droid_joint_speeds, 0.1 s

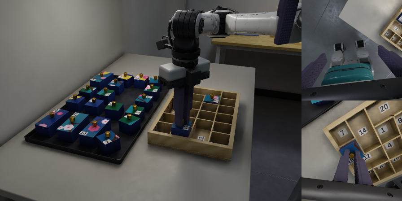R joints 45 75 -39 124 85 -101 125, 352 -347 81, 0 1 -100, -99 -16 0, 12. L joints 137 4 -88 84 -43 98 -95, 301 -53 362, 0 0 -100, 0 -100 0, 128. Torso joints 362. Base. Camera 670 203 484, -33 -81 -48, -92 38 -1

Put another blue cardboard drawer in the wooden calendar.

[-0.05, 0.01, -0.03, 0.00, -0.05, 0.06, -0.01, 1.00, 0.00, 0.00, 0.00, 0.00, 0.00, 0.00, 0.00, 0.00, 0.000, 0.000, 0.000, 0.00]
